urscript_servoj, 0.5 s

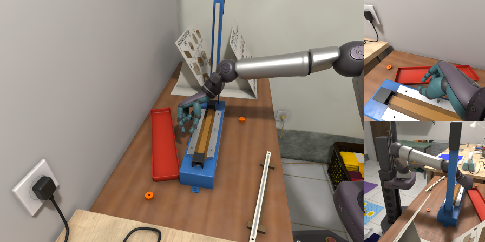R joints 75 50 62 75 -5 46 -8, 601 -260 107, 13 53 -84, 97 -26 -1, 5, tips 15 32 124, 16 60 126, 6 44 74, -10 40 66, -22 39 59. Torso joints 515. Base. Camera 607 360 596, 1 -81 -59, -100 1 -4
servoj([1.3154, 0.8714, 1.0819, 1.3010, -0.0867, 0.7993, -0.1408])
rq_move(242)
set_thumb([0.015, 0.032, 0.124])
set_index([0.016, 0.060, 0.126])
set_middle([0.006, 0.044, 0.074])
set_ring([-0.010, 0.040, 0.066])
set_little([-0.022, 0.039, 0.059])
set_torso([0.515])
set_base([0.000, 0.000, 0.0000])

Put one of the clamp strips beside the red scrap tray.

servoj([1.4448, 1.0329, 1.1481, 1.1650, -0.0400, 0.9808, -0.2516])
rq_move(255)
set_thumb([0.017, 0.053, 0.117])
set_index([0.020, 0.039, 0.117])
set_middle([0.006, 0.044, 0.070])
set_ring([-0.010, 0.040, 0.062])
set_little([-0.020, 0.039, 0.055])
set_base([0.000, 0.000, 0.0002])
